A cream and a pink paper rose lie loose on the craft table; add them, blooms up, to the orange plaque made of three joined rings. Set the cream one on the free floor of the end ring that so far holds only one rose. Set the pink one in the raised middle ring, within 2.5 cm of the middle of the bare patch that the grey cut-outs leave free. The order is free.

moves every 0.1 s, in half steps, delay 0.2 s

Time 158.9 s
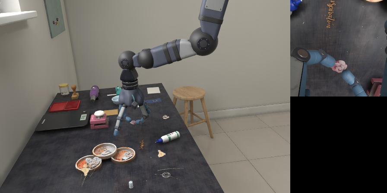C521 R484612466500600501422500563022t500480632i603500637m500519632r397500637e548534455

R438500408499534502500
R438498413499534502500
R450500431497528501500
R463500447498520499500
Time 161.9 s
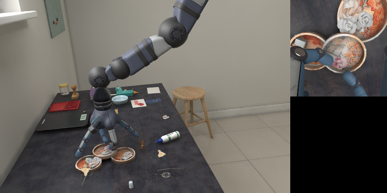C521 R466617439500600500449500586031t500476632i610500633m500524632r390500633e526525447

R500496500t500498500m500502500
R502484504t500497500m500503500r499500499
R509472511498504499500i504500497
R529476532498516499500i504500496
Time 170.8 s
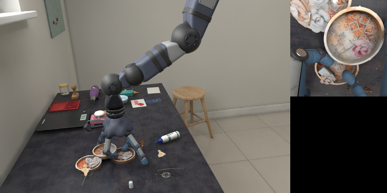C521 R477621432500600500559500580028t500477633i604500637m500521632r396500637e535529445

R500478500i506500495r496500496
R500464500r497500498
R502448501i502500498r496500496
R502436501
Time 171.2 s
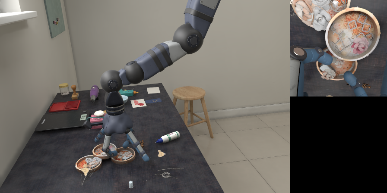C521 R477617432500600500559500580034t500475632i613500631m500525632r389500633e538530446

R499428502i501500499r497500497
R497432501
R498442499
R501456498
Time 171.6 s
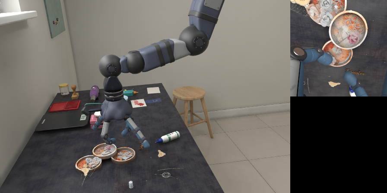C521 R477603432500600500559500580035t500474632i614500629m500525632r386500629e542532447

R500470500
R500486500
R500496500
hold
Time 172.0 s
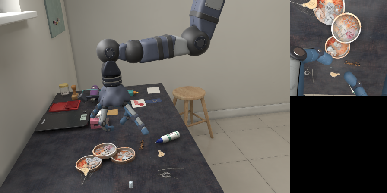C521 R477595432500600500559500580035t500474632i614500629m500525632r386500629e542532447

hold
hold
hold
hold
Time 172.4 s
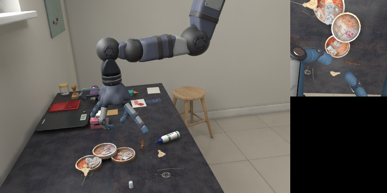C521 R477594432500600500559500580035t500474632i614500629m500525632r386500629e542532447

hold
hold
hold
hold
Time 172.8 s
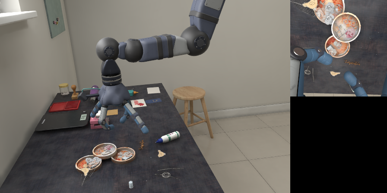C521 R477595432500600500559500580035t500474632i614500629m500525632r386500629e542532447

done
